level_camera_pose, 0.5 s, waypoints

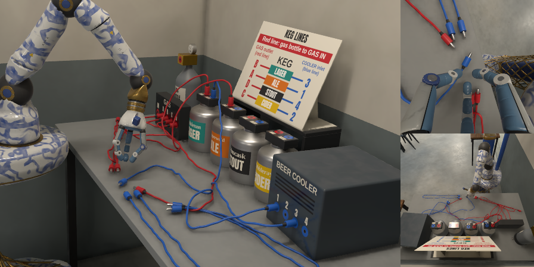R -197 636 1536, -12 92 -38, -95 1 32, 22, tips 0 -19 147, 16 10 146, -16 10 147. Base. Camera 1478, 2 33 94, 100 -6 0
R451659634488592462405501532022t500500500i500500500m500500500 B500500500

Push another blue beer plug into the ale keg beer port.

R451674633488592462405501533022i500500501
